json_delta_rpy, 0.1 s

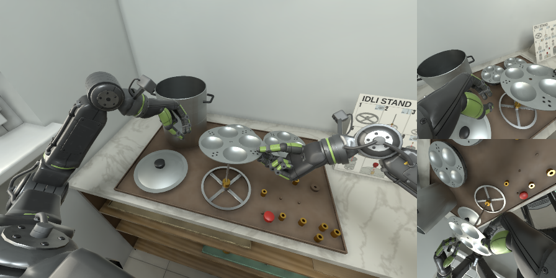R 439 33 1104, -18 98 4, 2 5 -100, 0, tips 14 42 124, 20 53 125, 7 51 125, -10 43 56, -22 42 51. L 430 259 1100, 1 -50 -87, -100 -1 -1, 12, tips 15 -33 124, 24 -60 125, 6 -60 125, -10 -40 66, -22 -39 59. Base. Camera 99 34 1438, 67 29 -68, 40 -92 0

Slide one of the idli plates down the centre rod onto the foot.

{"right": {"position": {"x": 0.3, "y": 0.5, "z": -3.2}, "rotation": {"roll": 0.1, "pitch": -0.4, "yaw": 0.2}}}
